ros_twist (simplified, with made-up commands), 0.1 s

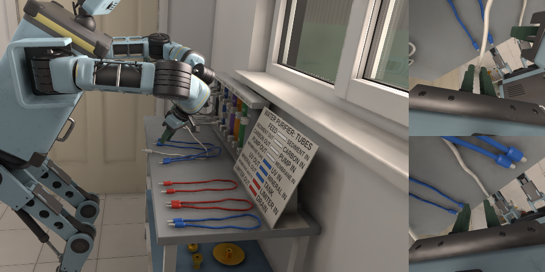R 410 -44 61, -38 31 -87, -63 -78 0, 28. L 448 65 128, -49 21 -84, -71 -66 25, 13. Base. Camera 270 -1227 524, 22 91 -35, 97 -21 8

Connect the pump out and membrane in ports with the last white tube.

right_twist: {linear: {x: -0.071, y: 0.009, z: 0.001}, angular: {x: 0.00, y: 0.00, z: 0.35}}
right_gripper: {position: 0.028}
left_twist: {linear: {x: 0.000, y: 0.025, z: -0.010}, angular: {x: -0.21, y: 0.18, z: 0.00}}
left_gripper: {position: 0.000}
cmd_vel: {linear: {x: 0.000, y: 0.000}, angular: {z: 0.00}}
